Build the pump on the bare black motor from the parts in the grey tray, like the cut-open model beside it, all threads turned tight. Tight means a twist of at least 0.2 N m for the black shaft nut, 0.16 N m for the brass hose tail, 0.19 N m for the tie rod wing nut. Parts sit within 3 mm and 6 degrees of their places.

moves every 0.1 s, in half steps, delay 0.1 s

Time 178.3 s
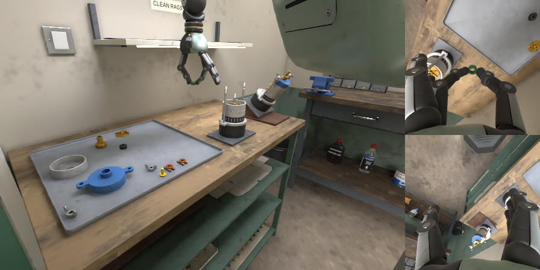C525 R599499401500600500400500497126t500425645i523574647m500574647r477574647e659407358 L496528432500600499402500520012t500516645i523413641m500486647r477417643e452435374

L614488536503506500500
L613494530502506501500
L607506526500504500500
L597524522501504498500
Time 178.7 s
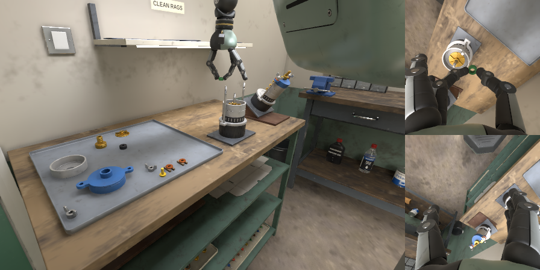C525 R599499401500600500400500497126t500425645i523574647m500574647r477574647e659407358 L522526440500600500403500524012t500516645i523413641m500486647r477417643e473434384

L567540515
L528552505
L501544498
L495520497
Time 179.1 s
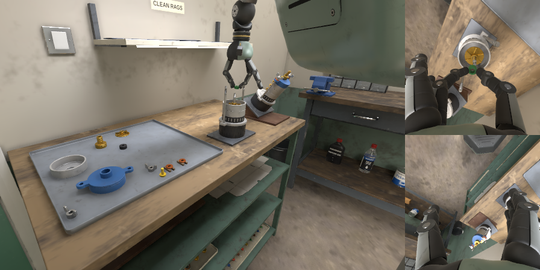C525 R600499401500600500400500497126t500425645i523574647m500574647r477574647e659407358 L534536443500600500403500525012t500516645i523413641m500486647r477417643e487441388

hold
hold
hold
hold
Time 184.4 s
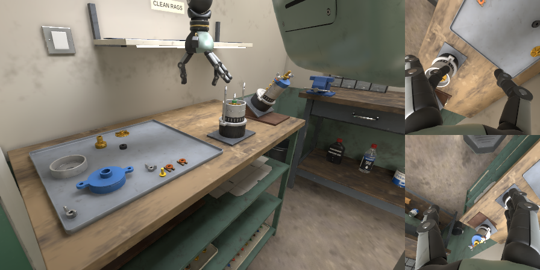C525 R599499401500600500400500497126t500425645i523574647m500574647r477574647e659407359 L496529423500600501401500517090t500554645i523402633m500447647r477398630e451432372

L398542441500492500500i500495496
L398544441500492500500
L398544441499492502500i500497497
L398544441499490502500i500497497
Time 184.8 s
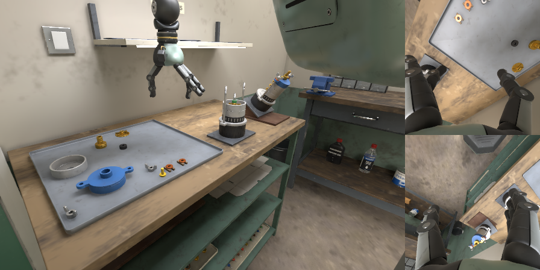C525 R599499401500600500400500497126t500425645i523574647m500574647r477574647e659407358 L473539411500600501401500511099t500559645i523400631m500442647r477398630e432439358

L399544442500490500500i500497497
L400544440500492500500i500496496
L402542441499492502500
L401542443499492502500e465552424
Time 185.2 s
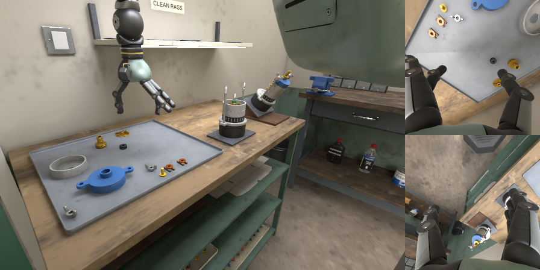C525 R599499401500600500400500497126t500425645i523574647m500574647r477574647e659407359 L450549398501600500400501504100t500559645i523401632m500442647r477398630e418448340

L402544444500492500500e468558419
L399544442500490500500
L399542442500490503500
L402542444500492503500
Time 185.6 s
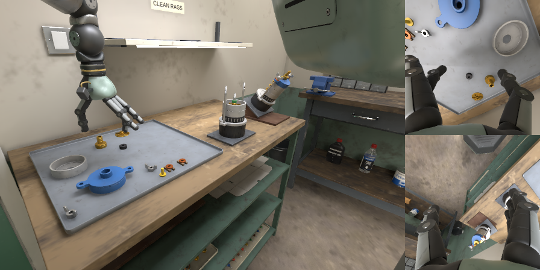C525 R599499401500600500400500497126t500425645i523574647m500574647r477574647e659407359 L427559386501600500400501497100t500559645i523401633m500442647r477398630e411460322

L409542446500492500500
L417540452500492500500
L444542465
L474540482500498503500
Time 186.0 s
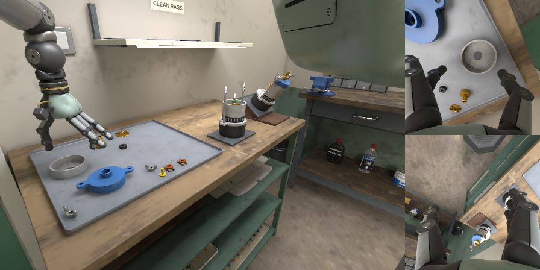C525 R599499401500600500400500497126t500425645i523574647m500574647r477574647e659407359 L407569375501600499400501492100t500559645i523401633m500442647r477398630e410464310

L493524493
L500506497
L501498498
hold
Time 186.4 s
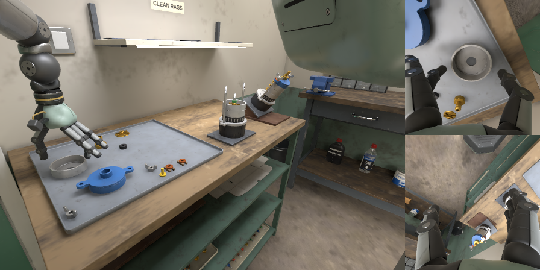C525 R599499401500600500400500497126t500425645i523574647m500574647r477574647e659407359 L405574374500600499400500491100t500559645i523401633m500442647r477398630e410465311

hold
hold
L504496501
L507496500
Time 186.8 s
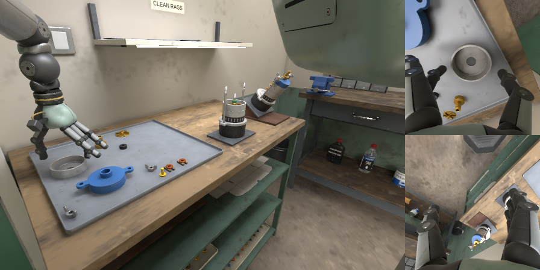C525 R599499401500600500400500497126t500425645i523574647m500574647r477574647e659407359 L405574374500600500400500491100t500559645i523401633m500442647r477398630e410465310

hold
hold
hold
L503518495
L505536493
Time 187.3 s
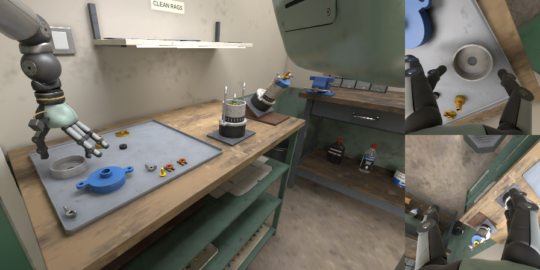C525 R599499401500600500400500497126t500425645i523574647m500574647r477574647e659407359 L406574374500600500400500491100t500559645i523401633m500442647r477398630e410465311

L503536495
L502528497
hold
L503500500
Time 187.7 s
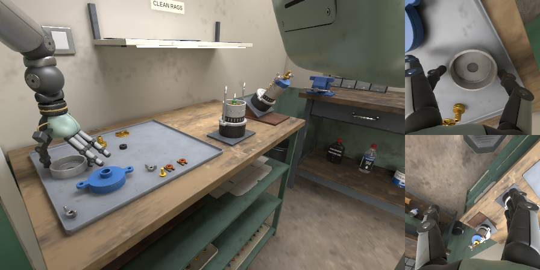C525 R599499401500600500400500497126t500425645i523574647m500574647r477574647e659407359 L406581374500600499400500491100t500559645i523401633m500442647r477398630e410465314

L503498500
hold
Lt500499500
Lt500495500m500504500
Lt500492500m500507500
Lt500490500m500510500
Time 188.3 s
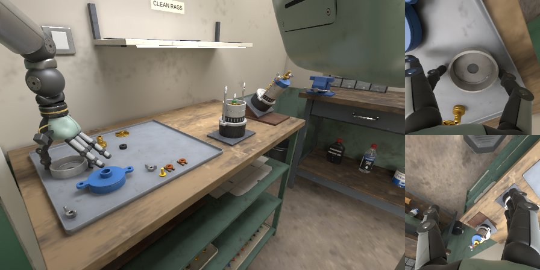C525 R599499401500600500400500497126t500425645i523574647m500574647r477574647e659407359 L406582374500600500400500491099t500559645i523401633m500442647r477398630e410465315

Lt500499500i500496497m500502500
Lt500498500i500498498m500505500r500503503
Lt500495500i500502502m500510500r500506505
Li500506505m500511500
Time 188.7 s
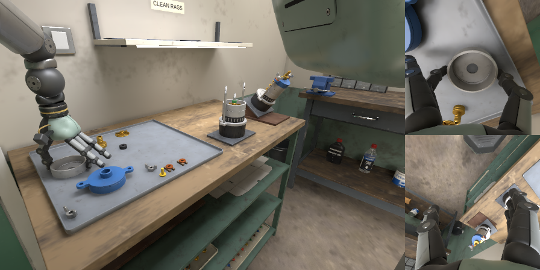C525 R599499401500600500400500497126t500425645i523574647m500574647r477574647e659407359 L406582374500600500400500491088t500554645i523400631m500448647r477398630e410465314

Lt500490500i500506505m500513500r500506505
Lt500489500i500506505m500514500r500506505
Li500506505r500507505
hold
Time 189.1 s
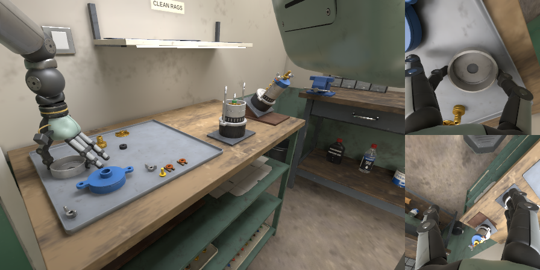C525 R599499401500600500400500497126t500425645i523574647m500574647r477574647e659407359 L406582374500600500400500491084t500552645i523405636m500450647r477405636e410465314

Li500504503
L502494497i500503502r500504503
L503478500r500505503
L508458503
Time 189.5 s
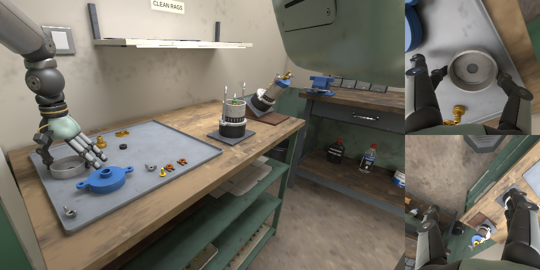C525 R599499401500600500400500497126t500425645i523574647m500574647r477574647e659407359 L406581374500600499400500491084t500552645i523411640m500450647r477411640e410465314

L531438515500502500500r500501500
L557426527500504500500r500501500
L580430543500506500500r500502501
L592444550500508500500r500504502
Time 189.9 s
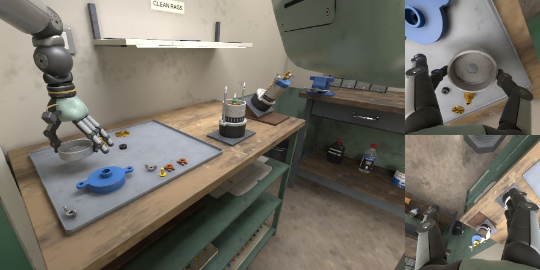C525 R599498401500600500400500497126t500425645i523574647m500574647r477574647e659407359 L414568378500600500400500493084t500552645i523412641m500450647r477415642e410464312

L598450552500510500500
L598450552498508499500
L600448553498508499500r500503501
L598448552500508500500
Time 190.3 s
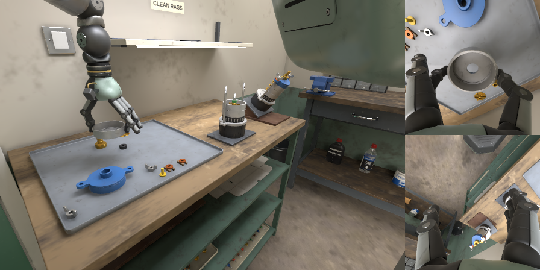C525 R599499401500600500400500497126t500425645i523574647m500574647r477574647e659407359 L436557390500600500400500500084t500552645i523412641m500450647r477418644e412461324

L598450552500508500500e531466585
L598450552500508500500r500502501e539462588
L600448553501510498500e545458585
L601448551501510498500e555446585
